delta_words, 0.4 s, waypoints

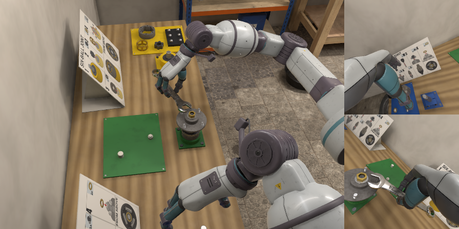R 5 915 920, -3 100 -2, -88 -4 -47, 20, tips 21 37 153, 30 77 154, 6 77 155. L 62 698 312, 0 100 0, 96 0 30, 119, tips 21 14 152, 30 -130 154, 6 -130 154. Base. Camera 1876, 1 76 66, 100 -1 0

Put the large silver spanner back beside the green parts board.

R right 6 down 1 near 8 tipaway 2 cw 1 tipleft 1 close 15t503525492i500484494m500491497 L right 0 B500500500
